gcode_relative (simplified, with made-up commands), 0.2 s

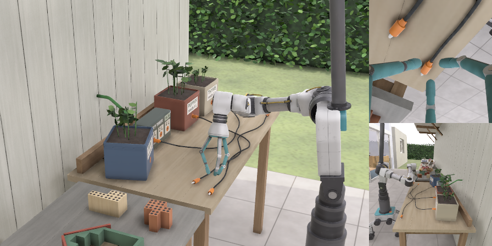R 476 106 889, 0 37 -93, -99 13 5, 32, tips 0 -23 200, 19 11 200, -20 12 199. Base. Camera 123 1872 1871, 24 -89 -39, -96 -27 1

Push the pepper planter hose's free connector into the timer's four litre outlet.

G91 G1 X-0.5 Y6.8 Z-5.5 A0.1 B0.0 C1.9 S32.3
